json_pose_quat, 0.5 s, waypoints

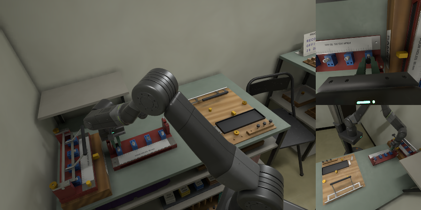R 681 4 109, 0 -1 -100, 59 81 -1, 14. Base. Camera 107 386 851, 47 -62 -63, -84 -54 -10
{"arm": {"position": [0.681, 0.004, 0.109], "rotation": [0.001, -0.310, -0.951, 0.003], "gripper": 0.014}, "base": [0.000, 0.000, 0.000]}

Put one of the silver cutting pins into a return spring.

{"arm": {"position": [0.685, 0.004, 0.107], "rotation": [-0.001, -0.308, -0.951, 0.000], "gripper": 0.000}, "base": [0.000, 0.000, 0.001]}
